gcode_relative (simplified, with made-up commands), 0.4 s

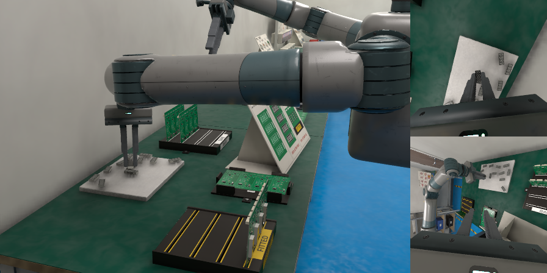R 616 -235 368, -11 70 -71, 11 -70 -71, 30. L 725 61 70, 1 0 -100, 81 59 1, 15. Base. Camera 6 987 516, 44 -85 -30, -89 -46 1

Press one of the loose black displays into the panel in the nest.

T2 G91 G1 X-91.5 Y-41.9 Z4.0 A-1.2 B-0.9 C-9.1 S0.0
